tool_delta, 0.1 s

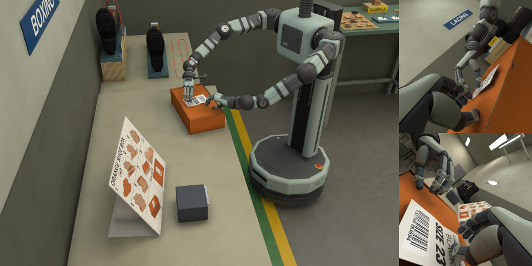R -62 1006 1683, -3 86 -51, -3 -51 -86, 19, tips 13 24 103, 18 55 106, 3 56 105, -11 56 102. L 46 1009 1630, -57 77 30, 68 64 -36, 20, tips 14 -26 103, 18 -59 106, 3 -59 105, -10 -59 103. Base. Camera 1890, -1 58 81, 100 1 0

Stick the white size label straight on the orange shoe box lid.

R493484497501501501520t500480502i500500500m500500500r500500500 L500506510499500500512t498512502i500500500m500499500r500500500 B500500500
